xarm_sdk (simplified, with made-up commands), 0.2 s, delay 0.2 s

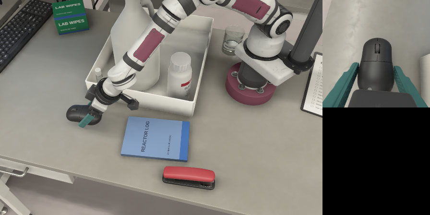R 540 -170 79, 35 -43 -84, -75 -66 2, 62. Camera 682 401 826, -36 -49 -79, -81 59 0
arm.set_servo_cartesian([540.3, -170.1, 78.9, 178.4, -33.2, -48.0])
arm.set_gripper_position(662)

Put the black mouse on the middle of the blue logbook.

arm.set_servo_cartesian([469.9, -93.6, 87.8, 178.4, -32.6, -45.6])
arm.set_gripper_position(531)
